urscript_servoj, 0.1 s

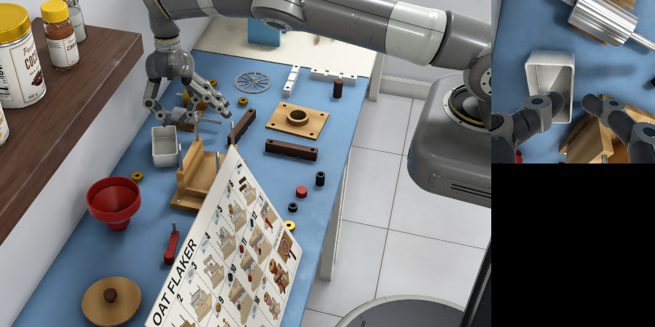R joints -14 74 -44 60 30 88 94, 736 -32 86, -11 19 -97, -88 -48 0, 18, tips 0 -22 176, 30 125 157, 0 19 178, -30 124 157. Torso joints 907. Base. Camera 89 1090 1098, 28 -68 -67, -93 -38 -1
servoj([-0.2390, 1.2949, -0.7750, 1.0386, 0.5268, 1.5410, 1.6365])
rq_move(225)
set_thumb([0.000, -0.022, 0.176])
set_index([0.030, 0.125, 0.157])
set_middle([0.000, 0.019, 0.178])
set_ring([-0.030, 0.124, 0.157])
set_torso([0.907])
set_base([0.000, 0.000, 0.0000])

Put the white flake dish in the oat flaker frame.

servoj([-0.2337, 1.3193, -0.7658, 1.0299, 0.5438, 1.5185, 1.6414])
set_middle([0.000, 0.020, 0.178])
set_ring([-0.030, 0.125, 0.157])
